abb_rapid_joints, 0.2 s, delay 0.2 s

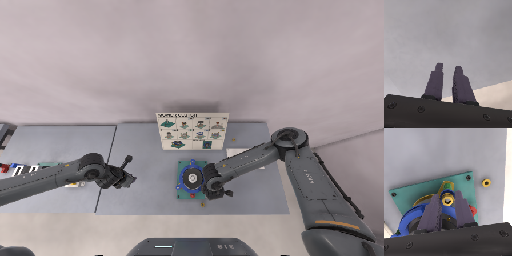R joints 66 18 -122 121 -66 -40 103, 191 -90 108, 0 0 -100, -100 5 0, 26. L joints 75 73 -120 130 -56 -31 -72, 239 326 157, 0 0 -100, -50 -87 0, 20. Torso joints 642. Base. Head 0 67. Camera 218 0 901, 39 0 -92, 0 -100 0
T_ROB_R: MoveAbsJ [65.7,18.4,-121.6,120.7,-66.4,-39.7,103.0], vmax, fine, tool0;
T_ROB_R: g_MoveTo 26.1;
T_ROB_L: MoveAbsJ [74.6,73.3,-119.9,130.1,-55.7,-30.6,-71.7], vmax, fine, tool0;
T_ROB_L: g_MoveTo 20.5;
Set_torso [642.2];
Set_base [0.0,0.0,0.0];
Set_head [0.0,67.0];

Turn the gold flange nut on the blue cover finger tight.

T_ROB_R: MoveAbsJ [71.4,14.3,-128.3,121.3,-60.3,-37.0,54.8], vmax, fine, tool0;
T_ROB_L: MoveAbsJ [74.7,73.4,-119.9,130.1,-55.7,-30.6,-71.7], vmax, fine, tool0;
Set_base [-0.1,0.0,0.0];
